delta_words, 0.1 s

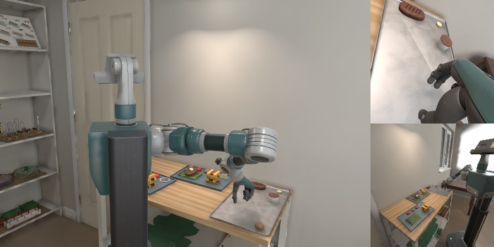R 275 616 1175, -5 100 1, 86 4 52, 49, tips 15 15 124, 24 79 125, 6 79 125, -10 40 66, -22 39 59. Base. Camera 691, 1 22 98, 100 -3 0

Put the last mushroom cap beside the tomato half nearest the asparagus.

R right 35 down 1 near 59 cw 6 open 1t500500500i500500500m500500500r500500500l500500499 B500500500
